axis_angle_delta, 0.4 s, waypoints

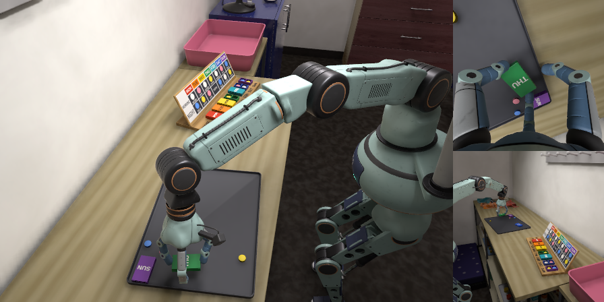R 485 525 54, -6 22 -97, 72 69 11, 65, tips 0 -44 147, 29 17 145, -37 24 146. Base. Camera 305 907 741, 17 -75 -64, -98 -22 0

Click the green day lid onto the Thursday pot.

position: 0.0 -0.4 0.5; gripper: 5.3; thumb: 0.0 0.4 -0.1; index: 0.4 0.2 0.1; middle: 0.2 -0.9 -0.1
